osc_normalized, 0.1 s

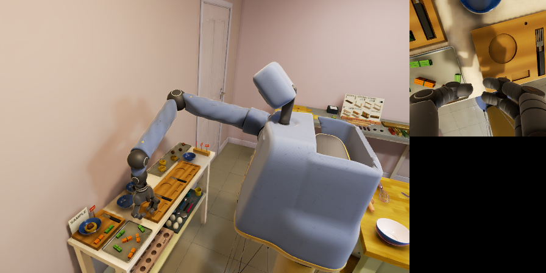R 635 122 71, -3 -7 -100, -35 -94 8, 16, tips 0 -20 158, 15 18 160, -15 18 160. Base. Camera 74 839 994, 30 -84 -46, -93 -36 5

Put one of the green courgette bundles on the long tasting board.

[0.010, 0.107, -0.030, 0.006, -0.007, -0.021, 0.80, 0.000, 0.000, 0.000, 0.000, 0.000, 0.000, 0.000, 0.000, 0.000, 0.000, 0.000, 0.000]
